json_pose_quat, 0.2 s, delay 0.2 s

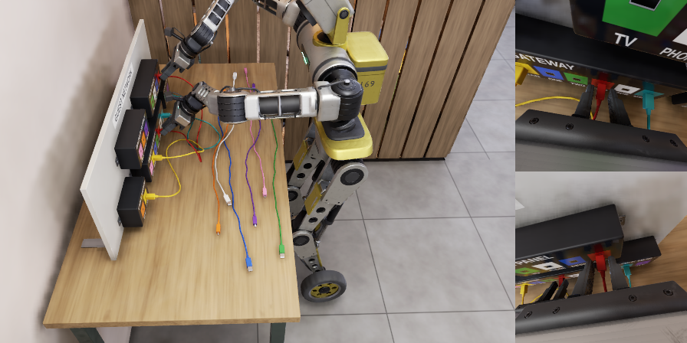R 563 -211 188, 70 -7 -71, -9 -100 1, 26. L 577 -62 61, 70 -7 -71, -10 -99 0, 26. Base. Camera 403 1137 1039, -9 -69 -72, -99 13 0
{"right": {"position": [0.563, -0.211, 0.188], "rotation": [0.022, 0.923, -0.042, 0.381], "gripper": 0.026}, "left": {"position": [0.577, -0.062, 0.061], "rotation": [0.021, 0.923, -0.047, 0.382], "gripper": 0.026}, "base": [0.000, 0.000, 0.000]}

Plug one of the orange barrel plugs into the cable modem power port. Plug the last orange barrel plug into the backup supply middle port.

{"right": {"position": [0.529, -0.212, 0.212], "rotation": [0.026, 0.922, -0.054, 0.382]}, "left": {"position": [0.540, -0.057, 0.096], "rotation": [0.016, 0.923, -0.036, 0.383]}}
